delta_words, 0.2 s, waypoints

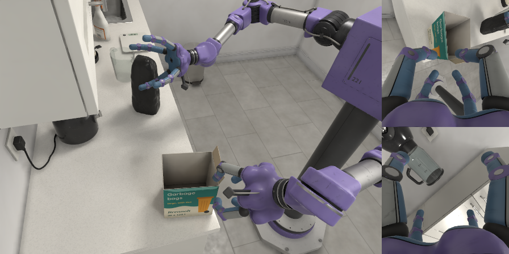R -136 563 832, -86 -10 -49, 15 -99 -6, 195, tips 0 -110 179, 109 0 179, 0 109 179, -109 0 179. L 133 617 359, -45 76 46, -64 -64 43, 63, tips 0 44 179, 39 0 179, 0 -39 179, -39 0 179. Camera 879, 4 73 69, 100 -6 0

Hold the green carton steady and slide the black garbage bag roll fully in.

R left 8 up 6 away 26 tipnear 10 cw 10 tipright 4t500500500i500500500m500500500r500500500 L left 9 up 1 near 5 tipaway 5 ccw 4 tipleft 2 close 4t500499500i501500500m500499500r499500500
